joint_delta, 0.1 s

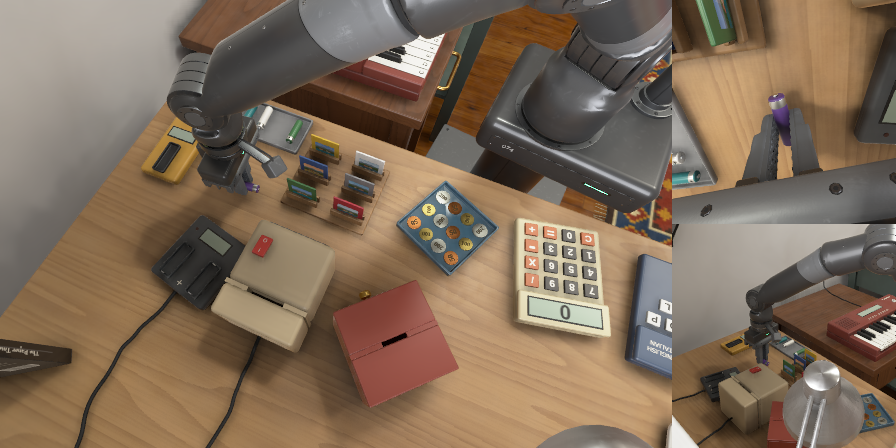R joints 18 46 -38 92 34 54 8, 503 -432 40, 0 0 -100, 97 24 0, 14. Camera 703 -129 633, -34 -19 -92, -51 86 1

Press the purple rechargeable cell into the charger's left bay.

R488503484494505511553486
